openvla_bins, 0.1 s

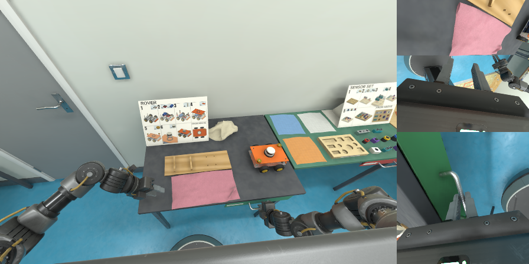R 345 422 846, -6 18 98, 8 98 -17, 12. L -183 271 689, 56 47 68, 82 -45 -35, 41. Base. Head -5 50. Camera 1629, 0 -64 -77

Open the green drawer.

128 128 128 128 128 128 0 128 128 128 128 128 128 95 128 128 128 128 128
